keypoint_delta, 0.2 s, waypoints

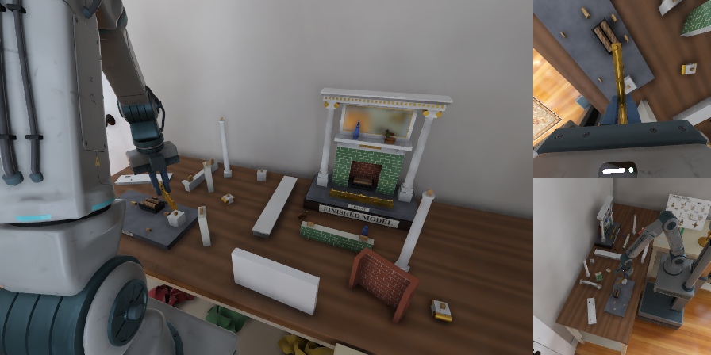R -287 381 572, 1 100 -1, 81 0 59, 13. Base. Camera 525, -1 52 85, 100 2 0

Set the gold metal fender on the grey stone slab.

R460519500512500505488500495
